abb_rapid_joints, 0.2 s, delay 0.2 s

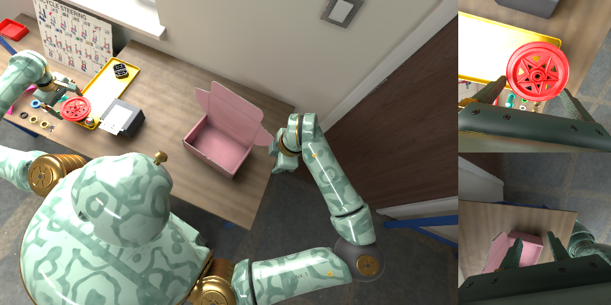R joints 133 45 -96 105 -110 122 -101, 497 -213 1008, -1 -1 -100, -88 -47 1, 50. L joints 130 115 -103 114 130 -127 -35, 308 567 857, 0 0 -100, -99 -17 0, 109. Torso joints 183. Base. Camera 191 -155 1641, 36 12 -93, 53 -84 10
T_ROB_R: MoveAbsJ [133.1,45.5,-95.9,105.0,-110.3,122.4,-100.5], vmax, fine, tool0;
T_ROB_R: g_MoveTo 49.9;
T_ROB_L: MoveAbsJ [130.0,114.8,-103.5,113.9,129.7,-127.3,-35.1], vmax, fine, tool0;
T_ROB_L: g_MoveTo 108.8;
Set_torso [183.0];
Set_base [0.0,0.0,0.0];

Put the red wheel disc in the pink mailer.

T_ROB_R: MoveAbsJ [132.8,45.4,-96.1,104.9,-110.3,122.2,-100.5], vmax, fine, tool0;
T_ROB_L: MoveAbsJ [132.5,115.7,-108.2,114.0,125.4,-124.5,-37.1], vmax, fine, tool0;
T_ROB_L: g_MoveTo 106.3;
Set_torso [184.4];
